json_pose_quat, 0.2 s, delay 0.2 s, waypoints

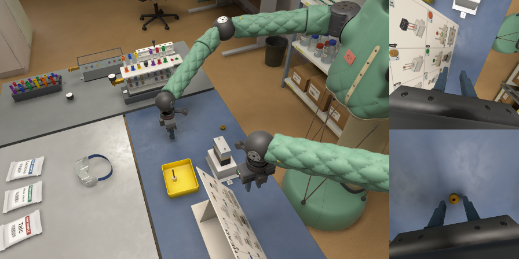R 948 -164 835, 0 0 -100, -4 100 0, 40. L 749 348 1038, 0 0 -100, -100 -7 0, 29. Camera 1017 800 1863, -13 -67 -73, -96 26 -6
{"right": {"position": [0.948, -0.164, 0.835], "rotation": [0.002, 0.021, -1.000, -0.002], "gripper": 0.040}, "left": {"position": [0.749, 0.348, 1.038], "rotation": [0.000, -0.733, 0.681, -0.002], "gripper": 0.029}}

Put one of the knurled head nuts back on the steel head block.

{"right": {"position": [0.948, -0.164, 0.814], "rotation": [0.000, 0.020, -1.000, -0.003]}, "left": {"position": [0.749, 0.348, 1.037], "rotation": [0.001, -0.732, 0.681, -0.001]}}
